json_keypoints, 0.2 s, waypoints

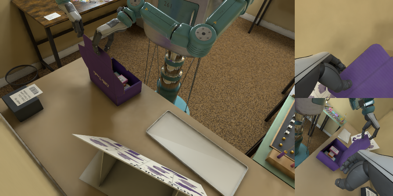R 387 -384 213, 0 0 -100, 30 95 0, 26, tips 15 26 125, 21 67 126, 4 68 125. L 493 -133 282, 36 -10 -93, -90 23 -37, 20, tips 15 -29 124, 21 -64 125, 4 -64 126. Base. Camera 976 357 790, -58 -30 -76, -54 84 8
{"right": {"points": [387.2, -384.3, 333.3, 380.2, -406.2, 213.3, 394.2, -362.4, 213.3], "thumb": [15.3, 26.2, 124.5], "index": [20.7, 66.9, 125.7], "middle": [4.2, 67.5, 125.2]}, "left": {"points": [450.0, -121.7, 393.5, 474.7, -128.7, 274.6, 510.7, -137.9, 289.3], "thumb": [15.5, -28.9, 124.1], "index": [21.2, -63.8, 125.3], "middle": [3.9, -63.9, 125.5]}, "base": [0.0, 0.0, 0.000]}

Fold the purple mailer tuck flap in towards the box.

{"right": {"points": [387.0, -384.4, 333.3, 380.3, -406.2, 213.3, 394.2, -362.4, 213.3], "thumb": [15.4, 26.1, 124.5], "index": [20.7, 66.6, 125.4], "middle": [4.2, 68.1, 125.5]}, "left": {"points": [449.9, -121.8, 393.5, 477.9, -129.6, 276.0, 507.4, -137.2, 288.0], "thumb": [15.5, -31.8, 124.1], "index": [21.2, -58.9, 125.3], "middle": [3.9, -57.9, 125.5]}}
